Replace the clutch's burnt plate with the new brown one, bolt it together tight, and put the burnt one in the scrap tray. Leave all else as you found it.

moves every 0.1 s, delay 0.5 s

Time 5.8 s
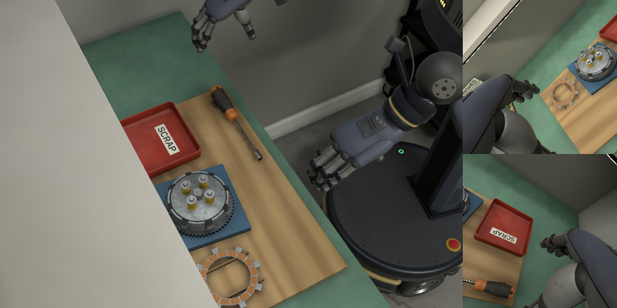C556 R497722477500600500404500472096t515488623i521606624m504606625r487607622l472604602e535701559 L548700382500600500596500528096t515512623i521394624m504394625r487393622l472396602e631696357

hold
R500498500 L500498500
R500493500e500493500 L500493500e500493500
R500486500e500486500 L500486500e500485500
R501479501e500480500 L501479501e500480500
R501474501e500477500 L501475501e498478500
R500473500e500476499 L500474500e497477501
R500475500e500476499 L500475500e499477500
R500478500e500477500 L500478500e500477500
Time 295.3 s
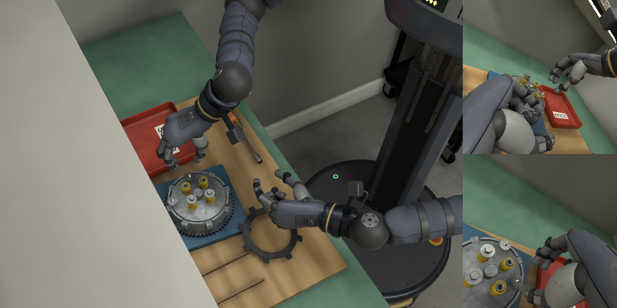C556 R477748415500600500403500477030t515524624i524569625m506570625r490540566l478539560e508718500 L519746403457521588590500544019t515477624i515430625m507457574r490460566l479461559e639725384

R500510501
R500513501
R500513501
R500511500
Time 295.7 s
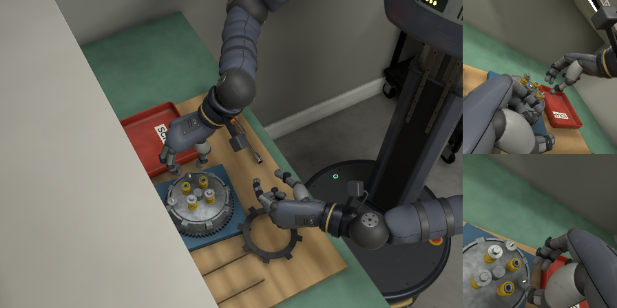C556 R478749414500600500403500478030t515524624i524569625m506570625r490540566l478539560e509719499 L519746403457521588590500544019t515477624i515430625m507457574r490460566l479461559e639725383

R500509500
R500508500
R500508501
R500507501
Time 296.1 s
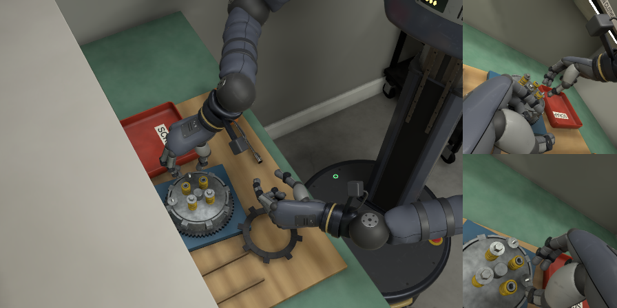C556 R478753414500600500403500477030t515524624i524569625m506570625r490540566l478539560e510720499 L519746403457521588590500544019t515477624i515430625m507457574r490460566l479461559e639725383

R500506500
R500504499
hold
hold
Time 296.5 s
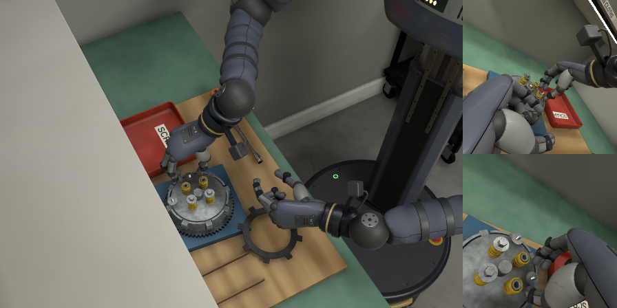C556 R478757414500600500403500477030t515524624i524569625m506570625r490540566l478539560e511721500 L519746403457521588590500544019t515477624i515430625m507457574r490460566l479461559e639725383

Rt500505500i500496500m500496500
Rm500495500
Rt500506500i500495500m500495500
Rt501506500i500495500m500495500
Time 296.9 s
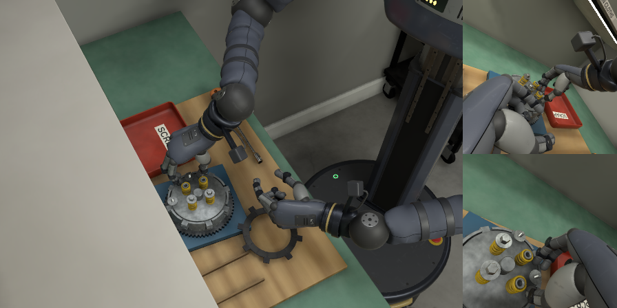C556 R478759414500600500403500477030t515524624i524569625m506570625r490540566l478539560e512721500 L519746403457521588590500544019t515477624i515430625m507457574r490460566l479461559e639725383

Rt501505500i500495500m500495500
Rt500506500i500495500m500495500
Rt500502499i500495500m500498500
Ri500495500m500501500
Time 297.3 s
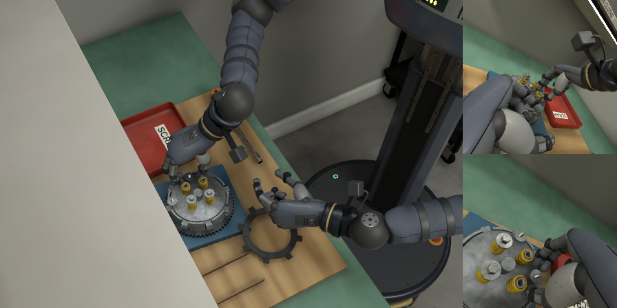C556 R478759414500600500403500477024t514527625i524566625m506566625r490540566l478539560e512721500 L519746403457521588590500544019t515477624i515430625m507457574r490460566l479461559e639725384

Rt501507498i500499499m500498499r500500499
Rt501512497i499498498m500495498r500500497l501500498
R500501501
Rt501510498i499497499r500500497l501500497
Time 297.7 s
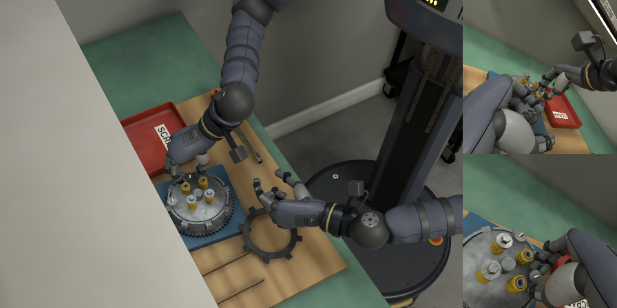C556 R478759414500600500403500477016t515530625i524560626m507561626r490540566l478539560e512721500 L519746403457521588590500544019t515477624i515430625m507457574r490460566l479461559e639725384

Rt501509498r500500497
Rr500500497l500500498
Rr500500497l500500498
hold
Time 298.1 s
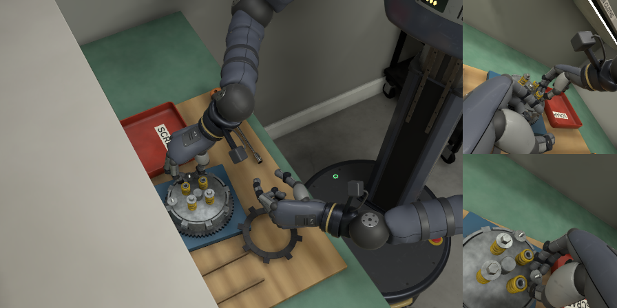C556 R478759414500600500403500477014t515531624i524560625m507561625r490540565l479539559e512721500 L519746403457521588590500544019t515477624i515430625m507457574r490460566l479461559e639725383

Rr500501498l500501498
hold
hold
R500498500r499501498l500501498
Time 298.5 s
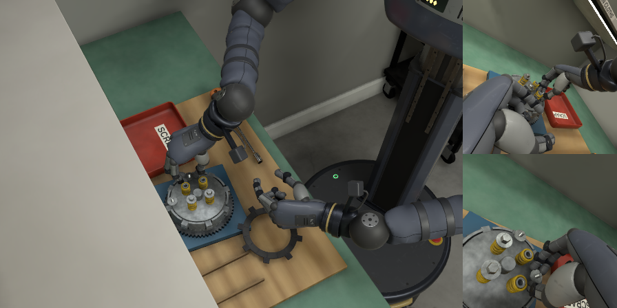C556 R478759414500600500403500477014t515532624i524560625m507561625r490540561l479540556e512721500 L519746403457521588590500544019t515477624i515430625m507457574r490460566l479461559e639725383

R500495500
R500490500
R500487500e493495499
R500484500
R500482500
R500483500
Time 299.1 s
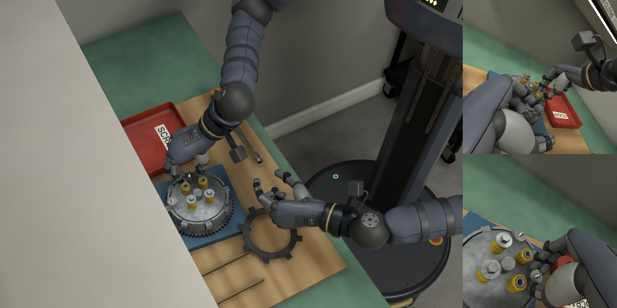C556 R478759414500600500403500477014t515532624i524560625m507561625r490541558l478541553e512721500 L519746403457521588590500544019t515477624i515430625m507457574r490460566l479461559e639725383

R500486500
R500492500
hold
hold
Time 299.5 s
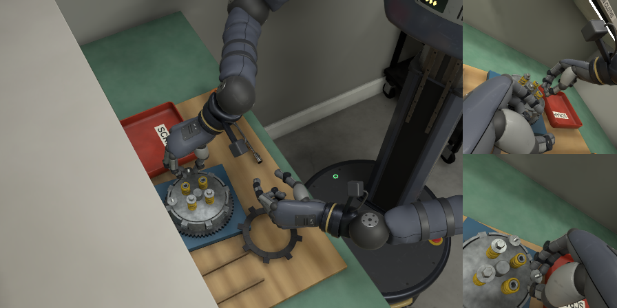C556 R478753414500600500403500477014t515532624i524560625m507561625r490542557l478541552e510720500 L519746403457521588590500544019t515477624i515430625m507457574r490460566l479461559e639725383

R504496503498503494500
R509492505495506488500
R513488507492509482500
R516487508490512479500
